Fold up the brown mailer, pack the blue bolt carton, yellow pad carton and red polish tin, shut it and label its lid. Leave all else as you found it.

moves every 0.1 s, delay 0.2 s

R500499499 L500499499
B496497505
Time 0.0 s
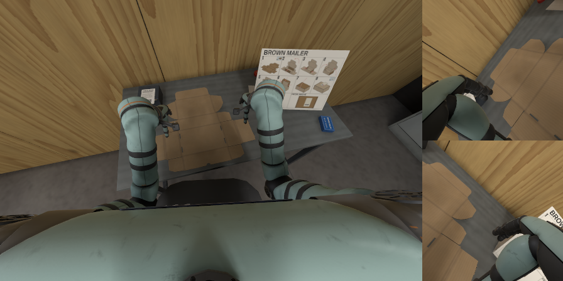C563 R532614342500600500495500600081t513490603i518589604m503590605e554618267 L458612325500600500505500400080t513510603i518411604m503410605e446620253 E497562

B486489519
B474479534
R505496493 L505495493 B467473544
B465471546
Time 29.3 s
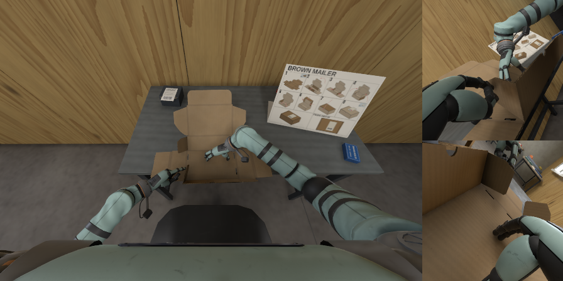C556 R506652326497600501400497499081t513490602i518589604m504590604e581609276 L459642299548583530452553430000t528435580i525408602m505466554e397606206 E500553

L480496485505484504500
L483502484507483503500
L483504484507482503500
L482504485507482504500
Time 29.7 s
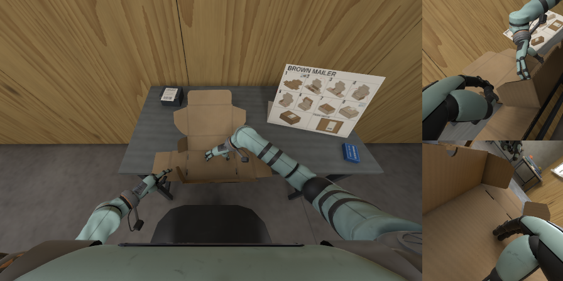C556 R506652326497600501400497499081t513491602i518589604m503590605e580609276 L449639293534583545467555423000t528435580i524408601m505466554e405601189 E500553

Rm503493502 L483504485507482504500
L486504488505485503500
hold
Rt498504501 L498500499501498501500
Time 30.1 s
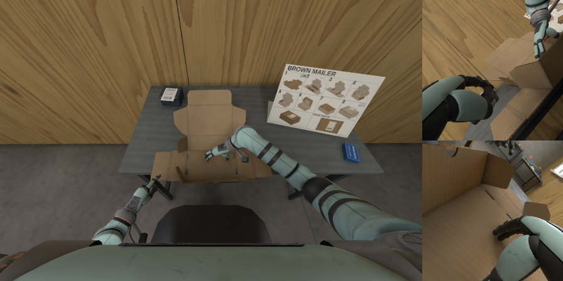C556 R506652326497600501400497499081t512491602i518589604m503590605e580609276 L441641287517579559484561422000t528435580i525408601m505466554e412595178 E500553

hold
hold
hold
Rt499504501
hold
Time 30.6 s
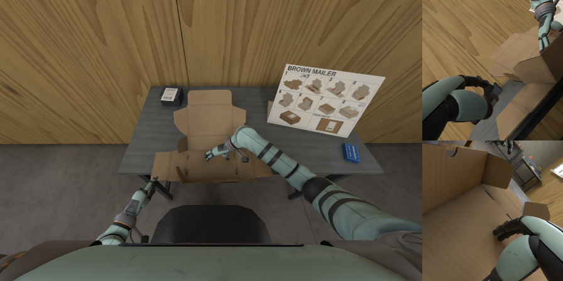C556 R506652326497600501400497499081t512490602i518589604m503590605e581609276 L441641287515579560485562423000t528435580i525408601m505466554e412594178 E500553

L501499502
Rm503493501
L501499502
hold
hold
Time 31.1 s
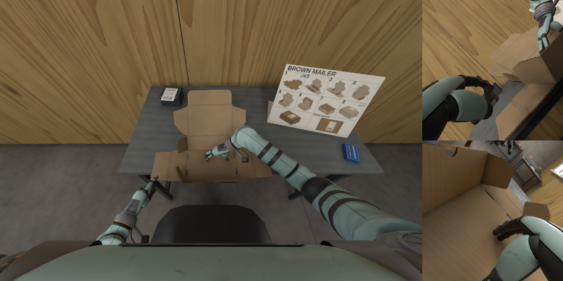C556 R506652326497600501400497499081t513490603i518589604m503590605e581609276 L441641287515579560485562423000t528435580i525408601m505466554e413595178 E500553

hold
Li500500501
Rm503493502 Lt500507508i499500501m500501505
Lt497528522i496501502m500499523
Rm504493503 Lt492552526i494503502m499475545
Lt488560517m499455544
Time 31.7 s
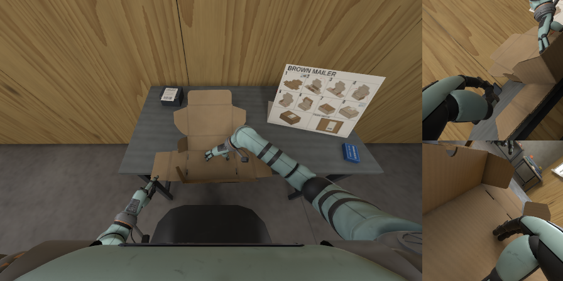C556 R506652326497600501400497499081t513490603i518589604m503590605e580609276 L441641287515579560485562423000t527442588i523407602m505468561e413595178 E500553

Lt489545505i497503501m499447527
Lt492530497
Rt499504500 Lt495517496m500482500
hold
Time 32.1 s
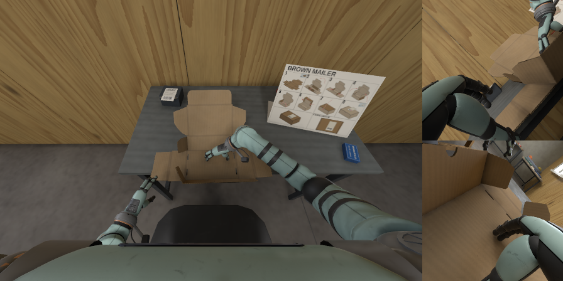C556 R506652326497600501400497499081t513491603i518589604m504590605e580609276 L441641287515579560485562423074t515501606i518411604m504417606e413595178 E500553

hold
hold
hold
hold
hold
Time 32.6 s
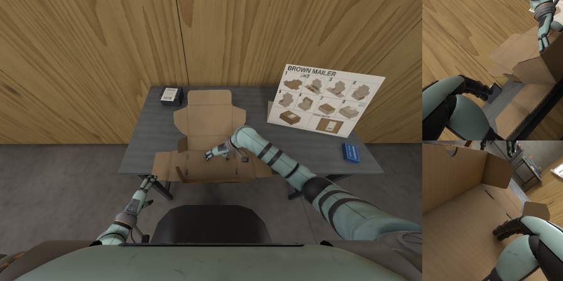C556 R506652326497600501400497499081t513491602i518589604m504590606e580609276 L441641287515579560485562423080t512511603i518411604m504411605e413595178 E500553

Rm503492502
Rm503492502
Rm503492501
hold
hold
hold
hold
Rt500503501
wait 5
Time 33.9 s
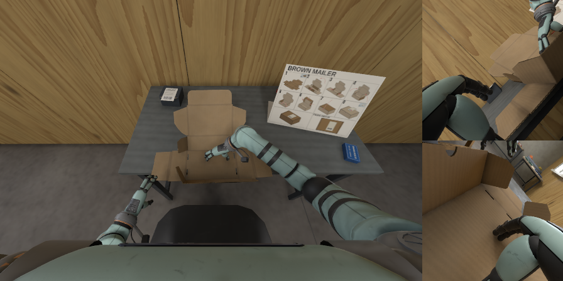C556 R506652326497600501400497499081t513490603i518589604m504589605e580609276 L441641287515579560485562423080t512511603i518411604m504411605e414595178 E500553

Rm502493503
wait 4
Rm503493502
hold
L498506499502499499500
L494524495507497499500e455496523
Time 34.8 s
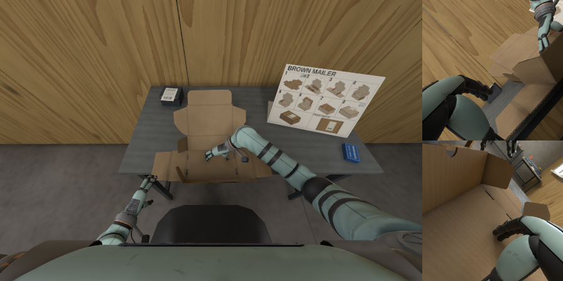C556 R506652326497600501400497499081t513491603i518589604m503590606e580609276 L441641287515579560485562423080t512511603i518411604m504411605e413595178 E500553

L489538491512496500500e457502532
L487545491515496500500
L489548494515497499500
Rm503493501 L494542504511498499500
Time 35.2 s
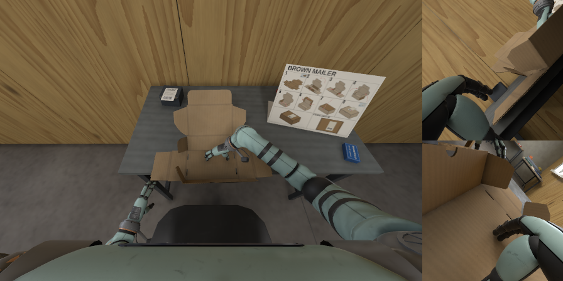C556 R506652326497600501400497499081t513491603i518589604m504589605e581609276 L437656284512567573489574434080t512511603i518411604m504411605e399597190 E500553

L498532517507499499500
L499519525
L500507526
L500500518
